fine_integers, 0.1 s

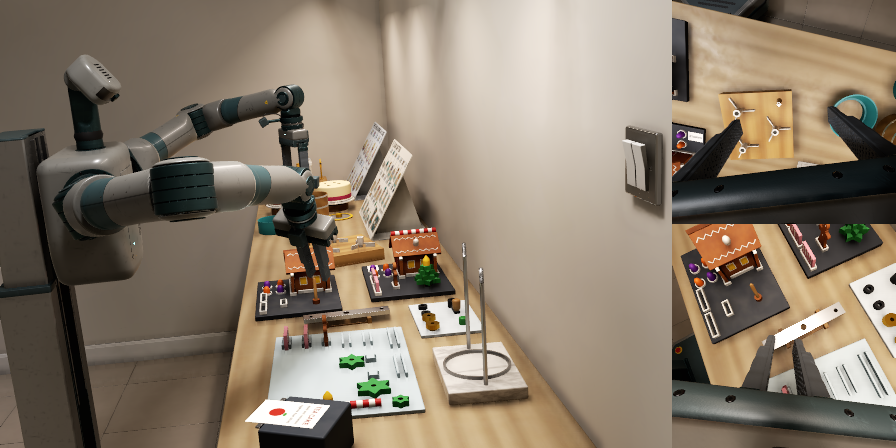R 540 -203 139, 17 46 -87, 80 -58 -15, 27. L 553 450 226, 0 0 -100, -28 96 0, 128. Base. Camera 411 -1873 643, 10 97 -23, 99 -13 -8
54012,-20268,13899,-24637,-12017,-5164,2684,55275,45022,22556,4406,-31076,45,12800,0,0,0

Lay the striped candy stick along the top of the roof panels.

54093,-26246,13161,-26039,-10386,-4449,2684,55290,45040,22584,4405,-31078,37,12800,-2,8,6
